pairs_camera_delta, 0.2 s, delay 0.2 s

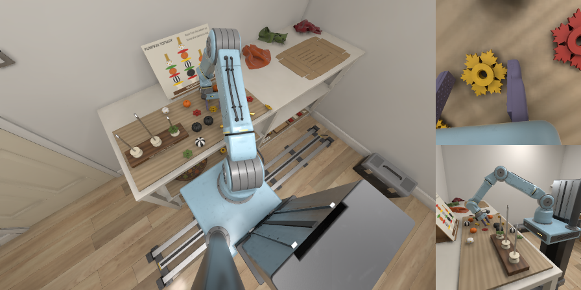R -57 -223 875, 6 87 49, -99 10 -6, 65. Camera 703, 0 -46 -89

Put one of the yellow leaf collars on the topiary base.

position x=+4 y=+0 z=+2 rotation rx=+0.3 ry=+0.0 rz=+0.0
